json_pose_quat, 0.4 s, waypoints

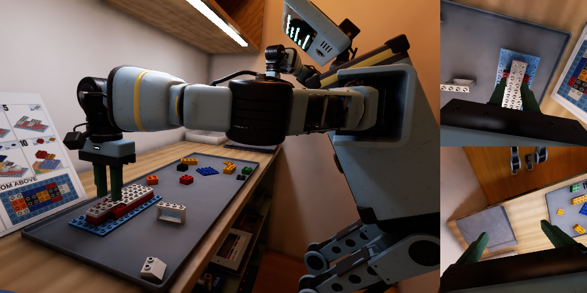R 402 -201 1126, -1 0 -100, 0 100 0, 110. L 529 588 904, -1 0 -100, 100 10 -1, 31. Camera 115 890 1125, 43 -87 -22, -89 -46 6
{"right": {"position": [0.402, -0.201, 1.126], "rotation": [0.004, 0.000, -1.000, 0.000], "gripper": 0.110}, "left": {"position": [0.529, 0.588, 0.904], "rotation": [0.005, -0.672, -0.741, 0.002], "gripper": 0.031}}

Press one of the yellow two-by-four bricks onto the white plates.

{"right": {"position": [0.401, -0.201, 1.125]}, "left": {"position": [0.500, 0.434, 0.916]}}
